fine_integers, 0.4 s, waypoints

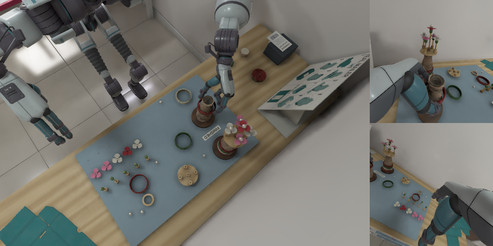R 600 -356 355, 0 -1 -100, 100 0 0, 119, tips 21 -14 152, 30 130 154, 6 130 155. L 785 131 147, -1 -62 -79, -100 0 1, 49, tips 21 -11 154, 21 -105 155, 9 -56 79. Base. Camera 1005 -210 949, -25 24 -94, 62 79 4
59958,-35586,35549,22148,22209,-62,11900,2126,-1357,15191,2996,12958,15361,574,13025,15452,78473,13129,14738,18360,-18355,6266,4863,2139,-1129,15353,2092,-10465,15470,852,-5598,7859,0,0,0

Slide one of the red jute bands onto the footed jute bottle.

59951,-35622,35633,22048,22302,-19,11900,2125,-1353,15192,2996,12954,15362,572,13023,15453,78473,13129,7738,18322,-18380,6205,3270,2138,-2005,15342,2165,-9632,15473,855,-5601,7851,12,12,-3
